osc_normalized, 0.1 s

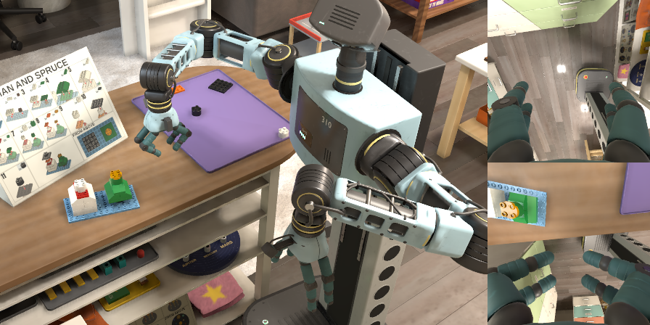R 395 -277 173, -1 9 -100, -100 -4 0, 34, tips 18 -25 110, 19 25 110, -19 25 110, -19 -25 110. L 369 324 287, 0 0 -100, 0 -100 0, 112, tips 19 66 131, 19 -66 131, -19 -66 131, -19 66 131. Base. Camera 891 978 1231, -39 -67 -63, -88 48 3

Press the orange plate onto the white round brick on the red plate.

[-0.073, -0.153, 0.001, -0.005, -0.001, -0.124, 0.40, 0.000, 0.000, 0.000, 0.000, 0.000, 0.000, 0.000, 0.000, 0.000, 0.000, 0.000, 0.000, 0.000, 0.000, 0.000, 0.000, 0.000, 0.000, -1.00, 0.000, 0.000, 0.000, 0.000, 0.000, 0.000, 0.000, 0.000, 0.000, 0.000, 0.000, 0.000, 0.000, 0.000, 0.000]
